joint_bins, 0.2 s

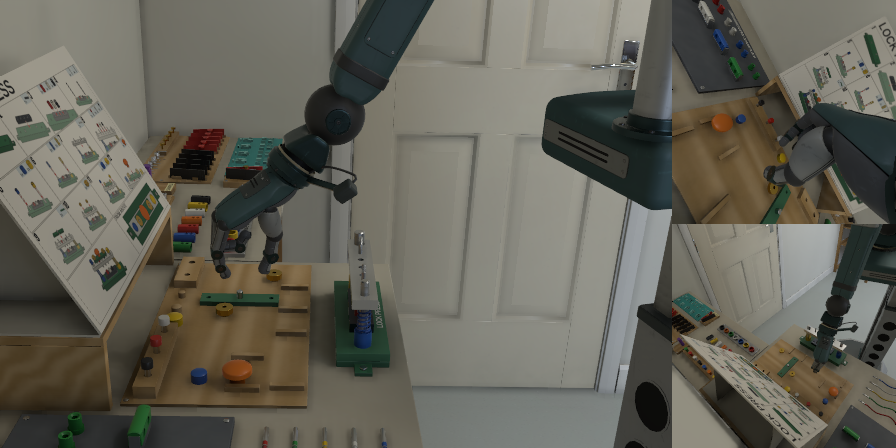R joints -81 53 99 -11 -16, 154 605 122, 17 3 -98, -6 100 2, 24, tips 15 18 124, 15 70 126, 6 44 74. Torso joints 770. Base. Camera -768 759 558, 89 -27 -37, -28 -96 3

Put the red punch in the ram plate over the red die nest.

125 135 110 137 119 43 128 128 128 128 126 128 128 128 128 128 128 128 128
